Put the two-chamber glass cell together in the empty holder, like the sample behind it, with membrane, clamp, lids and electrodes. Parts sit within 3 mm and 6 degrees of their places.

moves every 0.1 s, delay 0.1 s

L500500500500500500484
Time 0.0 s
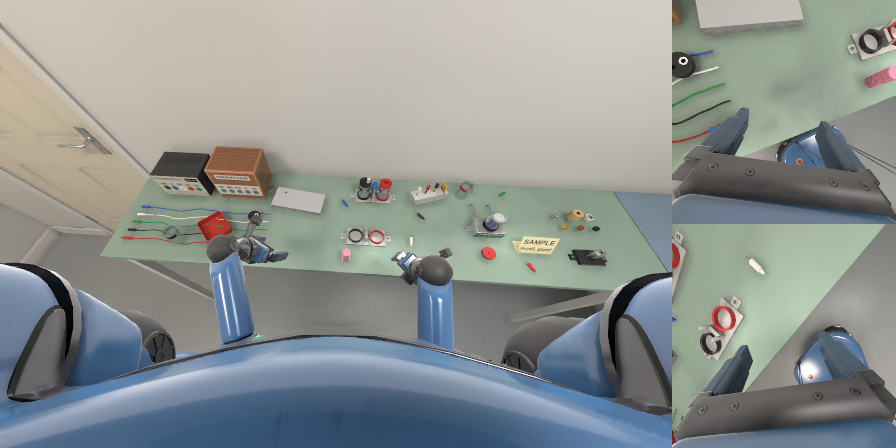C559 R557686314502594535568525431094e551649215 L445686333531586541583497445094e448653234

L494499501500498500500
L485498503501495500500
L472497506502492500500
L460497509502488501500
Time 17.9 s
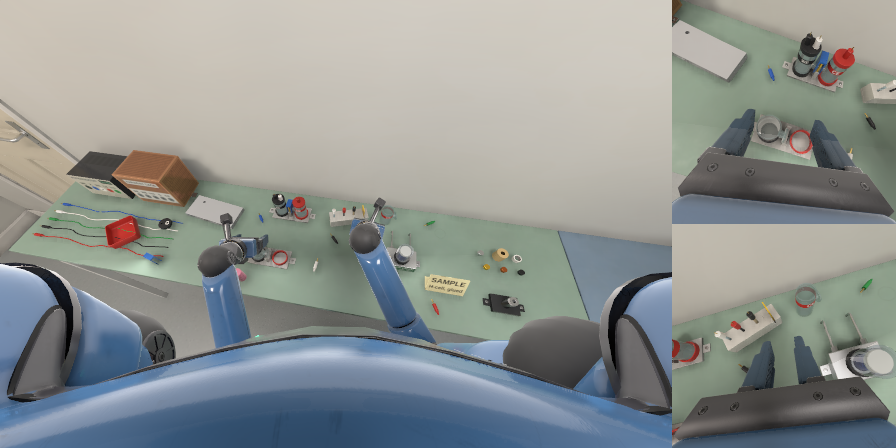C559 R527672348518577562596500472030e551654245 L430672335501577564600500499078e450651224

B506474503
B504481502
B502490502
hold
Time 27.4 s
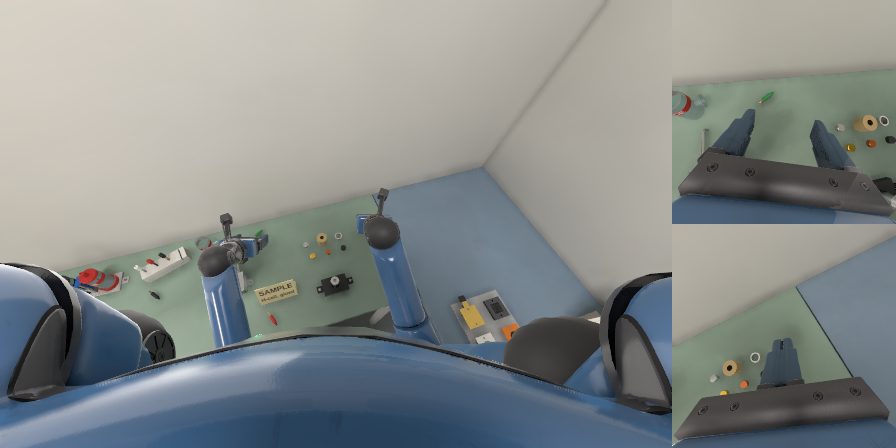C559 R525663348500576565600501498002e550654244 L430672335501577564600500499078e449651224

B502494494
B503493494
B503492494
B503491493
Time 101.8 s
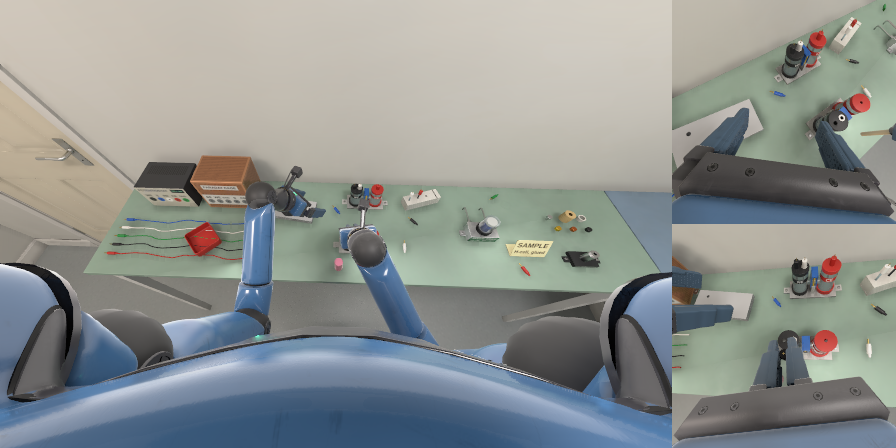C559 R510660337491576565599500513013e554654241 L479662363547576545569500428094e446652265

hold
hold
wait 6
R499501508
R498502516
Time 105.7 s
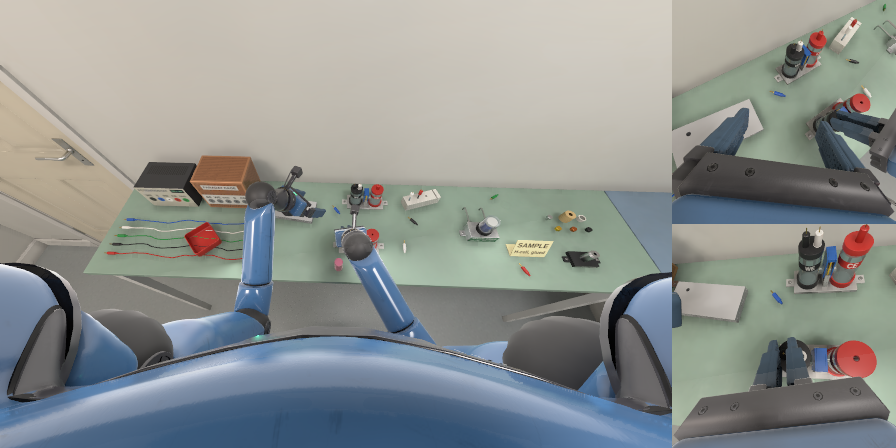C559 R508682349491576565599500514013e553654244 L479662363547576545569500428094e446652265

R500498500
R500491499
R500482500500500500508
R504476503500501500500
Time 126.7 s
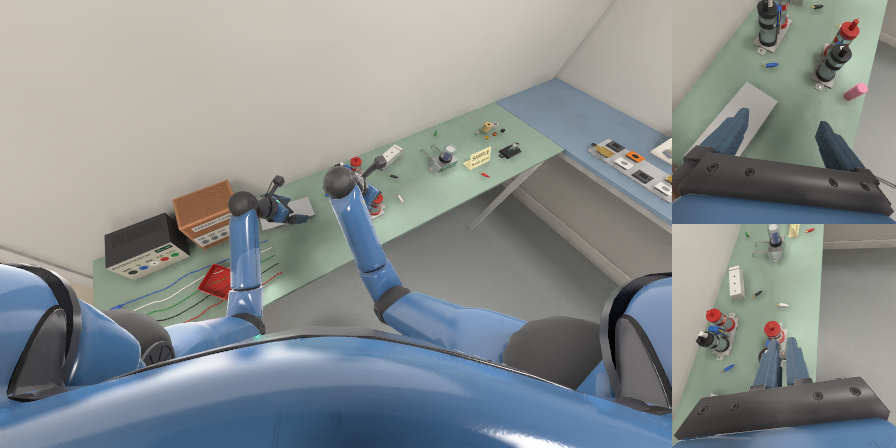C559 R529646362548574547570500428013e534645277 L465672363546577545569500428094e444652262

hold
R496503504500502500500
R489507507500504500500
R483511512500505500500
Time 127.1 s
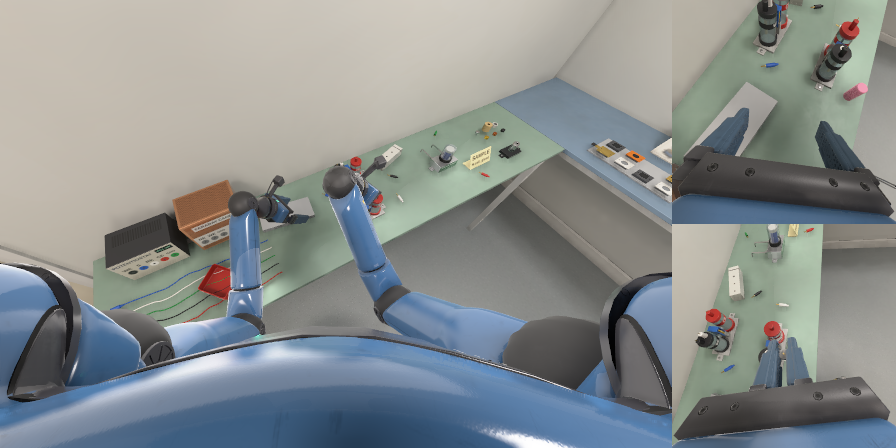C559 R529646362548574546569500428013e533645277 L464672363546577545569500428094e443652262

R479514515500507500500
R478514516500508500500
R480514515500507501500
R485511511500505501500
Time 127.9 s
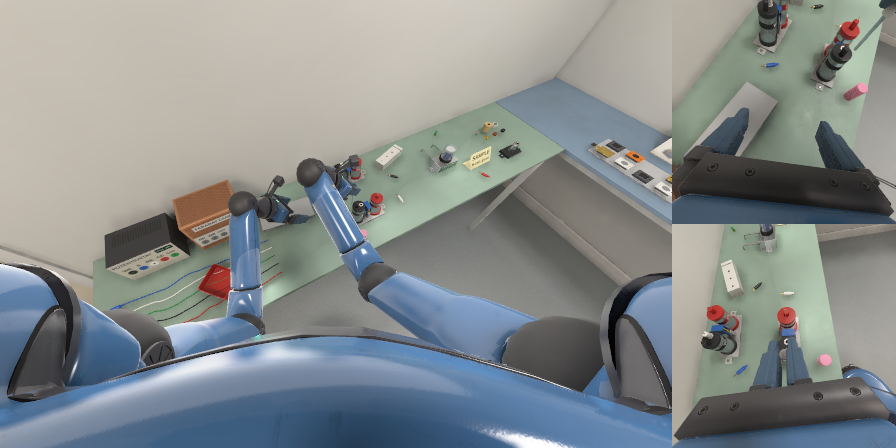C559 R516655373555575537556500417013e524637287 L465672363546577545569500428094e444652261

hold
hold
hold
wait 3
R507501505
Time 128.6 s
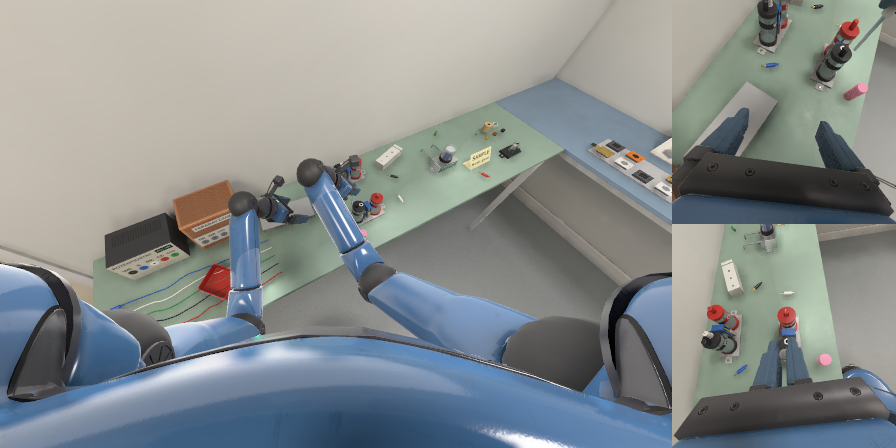C559 R516655373555575537556500417013e524637287 L465672363546577545569500428094e444652262

R515503510
R520505514
R521506515
R516507511
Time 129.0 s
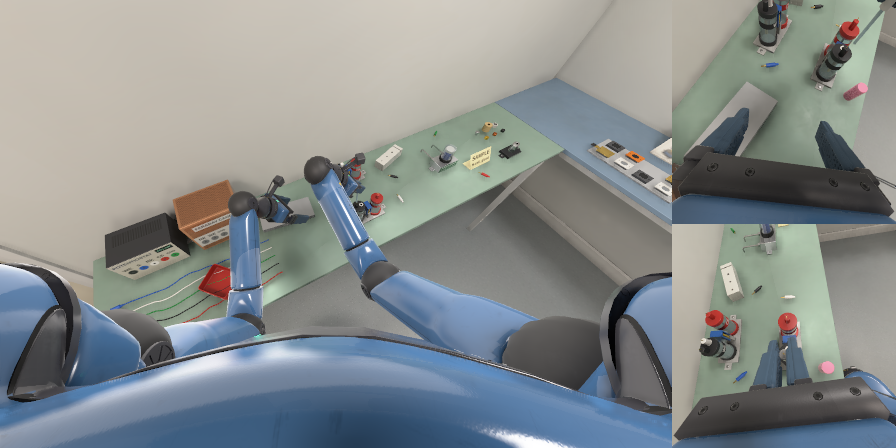C559 R521657377555575537556500417013e527637289 L465672363546577545569500428094e444652262

R508509505501500500500
R503511501
R500511500
R500510500
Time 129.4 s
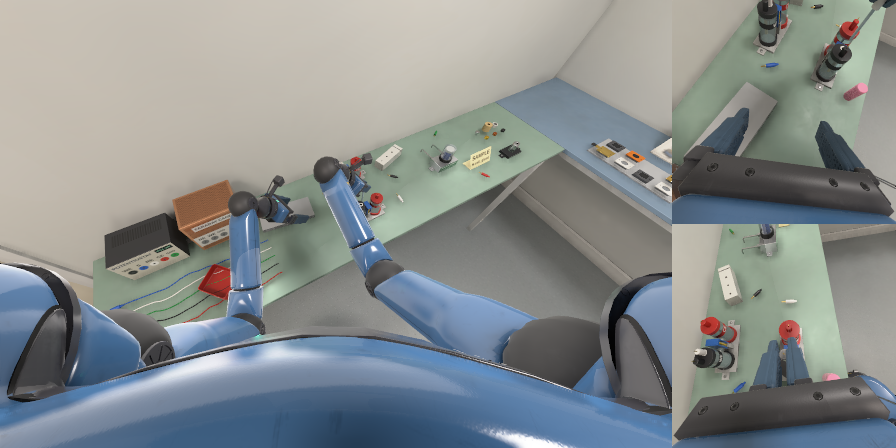C559 R526661380555574538556500417013e529638289 L464672363546577545569500428094e444652262

R500508500
R500505499
R500504499
R500503500
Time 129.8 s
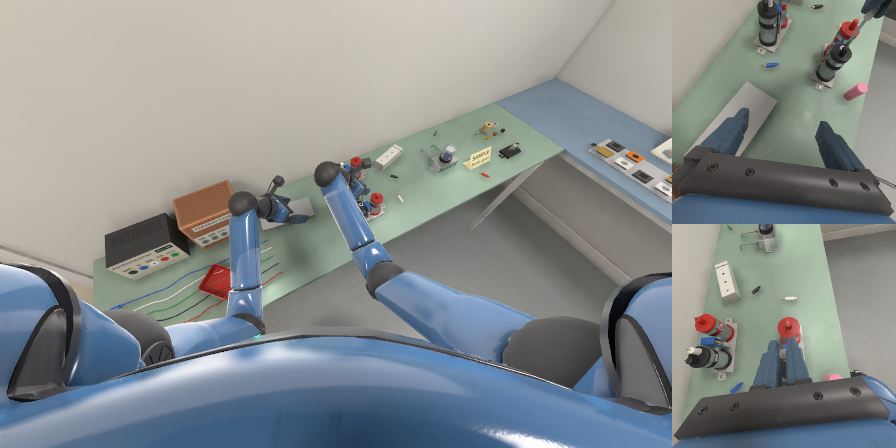C559 R526665380555574538556500417013e529638288 L465672363546577545569500428094e444652262

R500503500
R500503500
R500504500
hold
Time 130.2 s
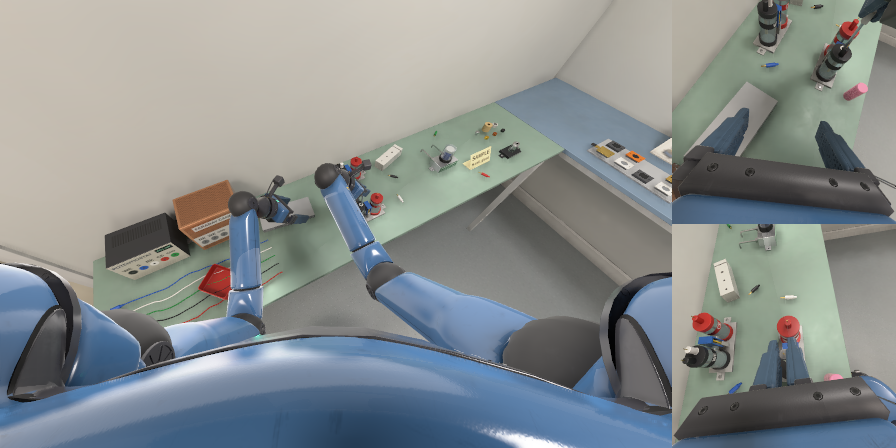C559 R526666380555574538556500417013e530638288 L465672363546577545569500428094e444652262

hold
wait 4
R500499499
hold
hold
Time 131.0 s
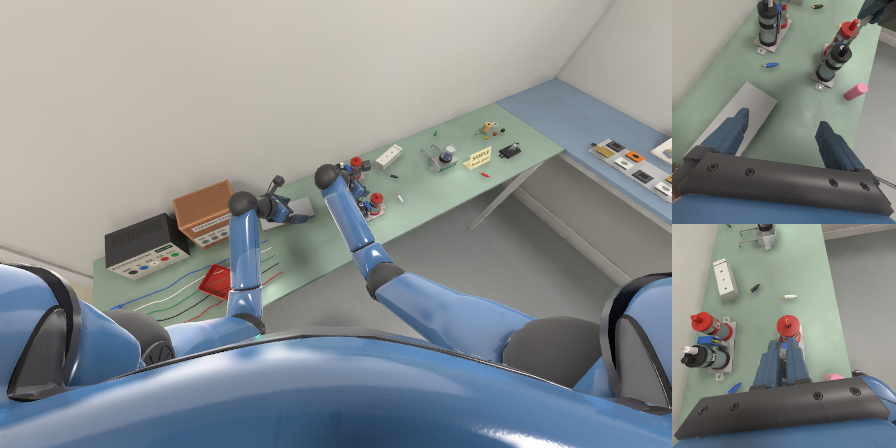C559 R526667380555574538556500417013e530639288 L465672363546577545569500428094e444652262

R500506500
R500513500
R500516500
R499517500
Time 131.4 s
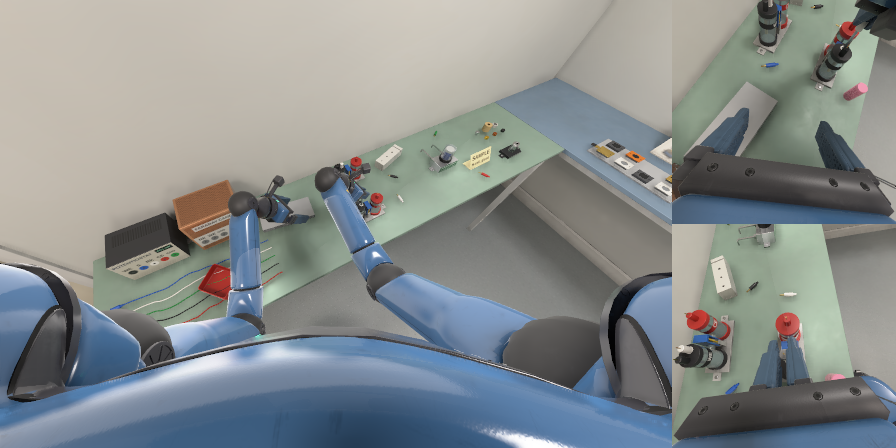C559 R526671380555574538556500417013e530639288 L465672363546577545569500428094e444652262

R500517499
R500517499
R500514499
R500510500
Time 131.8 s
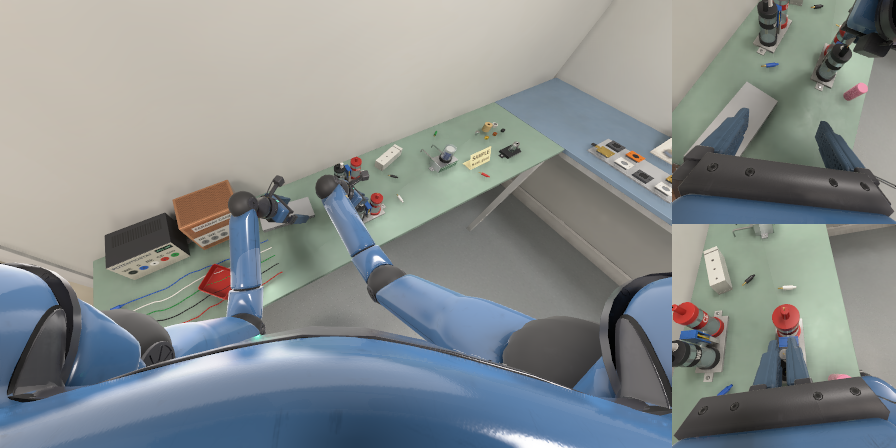C559 R526677380555574538556500417013e530639287 L465672363546577545569500428094e444652262

R500507500
R500506500500500500510
R500503500500500500509
hold
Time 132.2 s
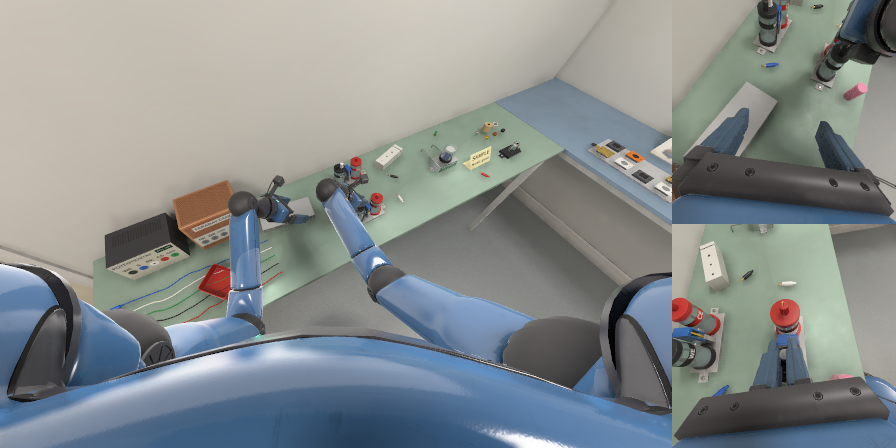C559 R526681380555574538556500417013e530639287 L465672363546577545569500428094e444652262

hold
R500498499
R500490499
R499481499500500500540
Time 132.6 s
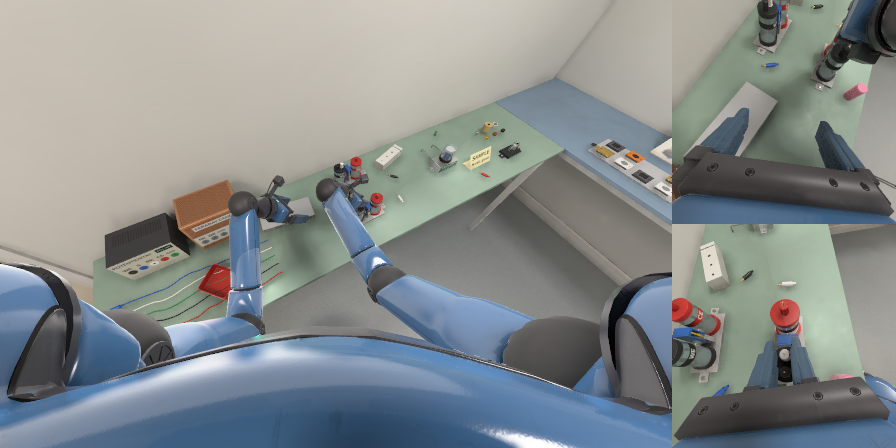C559 R526681380555574538556500417022e530639287 L465672363546577545569500428094e444652262

R496474498500500500540
R491471494500500500540
R479473486500500500540
R468477478500500499540
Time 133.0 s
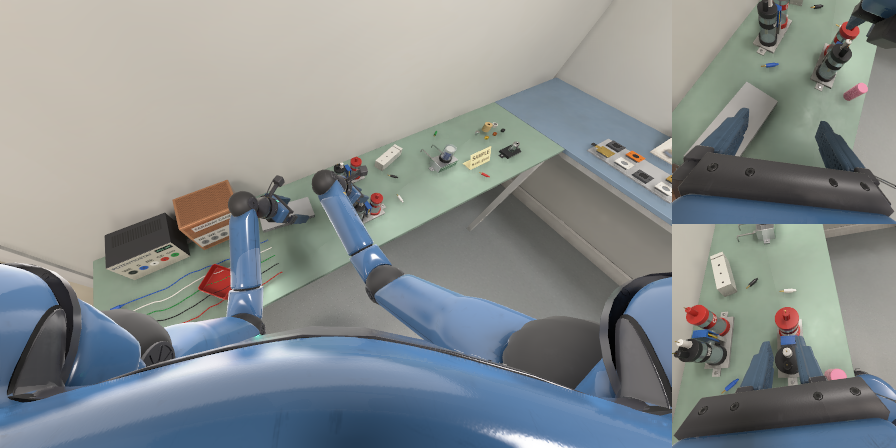C559 R522669378555574538556501417040e529639287 L464672363546577545569500428094e444652262

R465479476500500499540
R467482478500501500533
R476487483
R485491489
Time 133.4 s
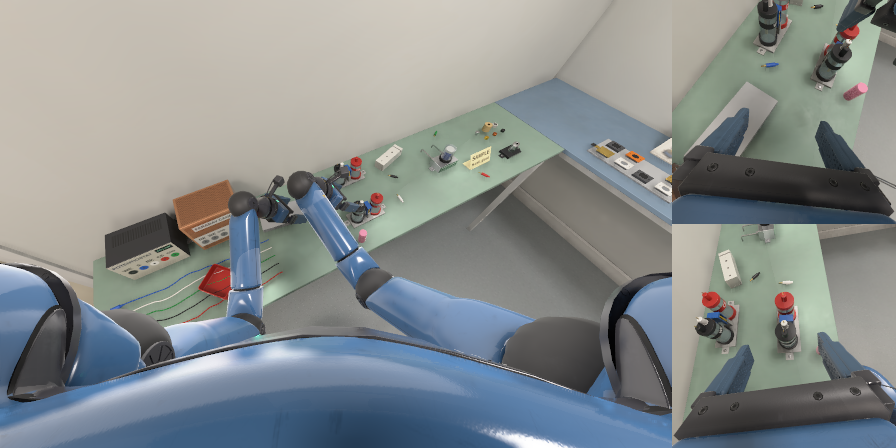C559 R508661368556574538556501417094e523638284 L465672364546577545569500428094e444652262

R493496495
hold
hold
hold
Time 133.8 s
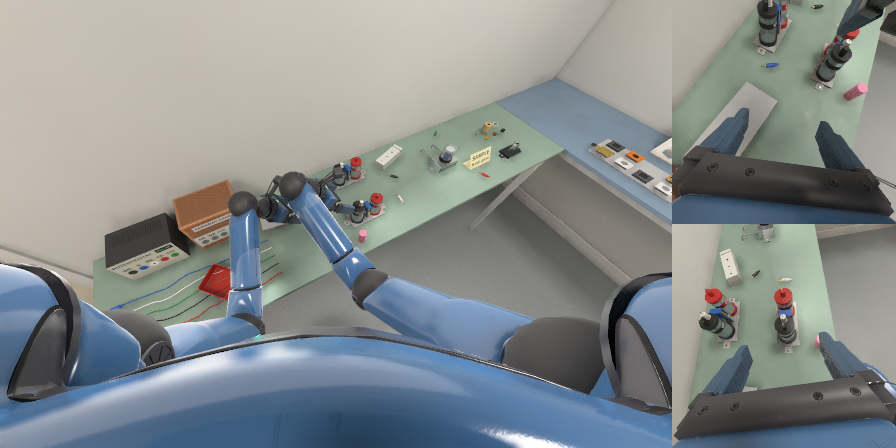C559 R505659366556574538556500417094e520638284 L464672363546577545569500428094e444652262

hold
hold
hold
hold
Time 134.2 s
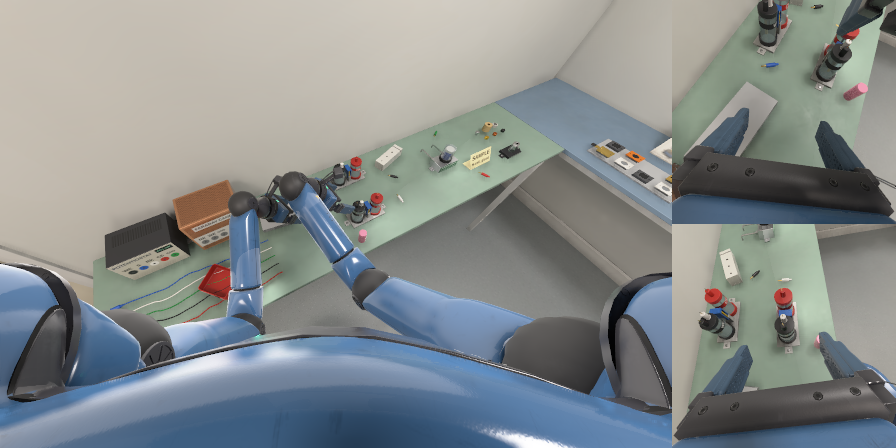C559 R505659366556574538556500417094e520638284 L465672363546577545569500428094e444652262

hold
hold
hold
hold
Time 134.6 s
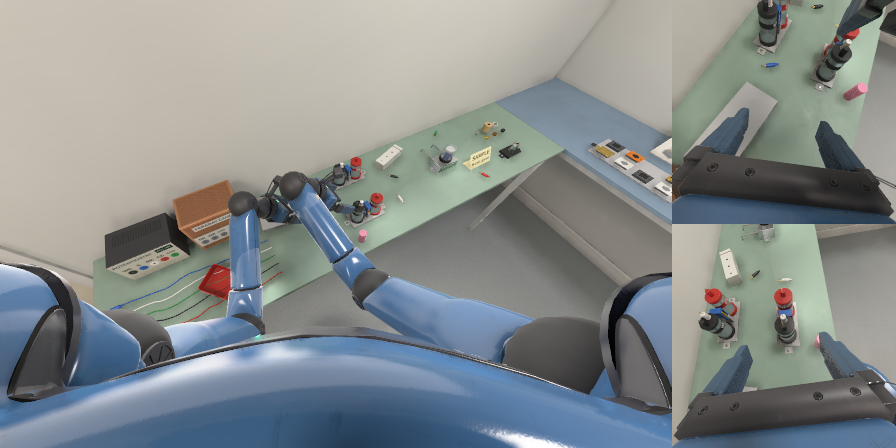C559 R505659366556574537556500417094e520638284 L465672363546577545569500428094e444652262

done
